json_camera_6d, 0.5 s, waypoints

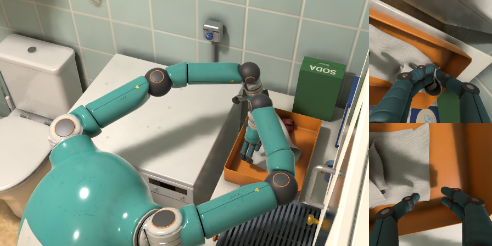R 235 104 1646, 0 68 74, -59 59 -54, 42, tips 0 -30 146, 12 29 146, -12 29 147. L 283 -25 1730, 31 59 75, 3 -79 61, 0, tips 0 17 143, 12 1 146, -12 1 144. Base. Camera 2181, -3 -69 -72
{"right": {"position": [0.235, 0.104, 1.646], "rotation": [0.804, 0.434, -0.405, -0.594, 0.593, -0.544], "gripper": 0.042, "thumb": [0.000, -0.030, 0.146], "index": [0.012, 0.029, 0.146], "middle": [-0.012, 0.029, 0.147]}, "left": {"position": [0.283, -0.025, 1.730], "rotation": [-0.951, 0.167, 0.261, 0.030, -0.790, 0.613], "gripper": 0.000, "thumb": [0.000, 0.017, 0.143], "index": [0.012, 0.001, 0.146], "middle": [-0.012, 0.001, 0.144]}, "base": [0.000, 0.000, 0.000]}

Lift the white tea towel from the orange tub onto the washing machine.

{"right": {"position": [0.235, 0.108, 1.693], "rotation": [0.788, 0.463, -0.405, -0.615, 0.584, -0.530], "gripper": 0.042, "thumb": [0.000, -0.030, 0.146], "index": [0.012, 0.029, 0.147], "middle": [-0.012, 0.029, 0.147]}, "left": {"position": [0.283, -0.025, 1.730], "rotation": [-0.951, 0.167, 0.261, 0.029, -0.790, 0.613], "gripper": 0.000, "thumb": [0.000, -0.008, 0.130], "index": [0.012, 0.022, 0.132], "middle": [-0.012, 0.019, 0.133]}, "base": [0.000, 0.000, 0.000]}
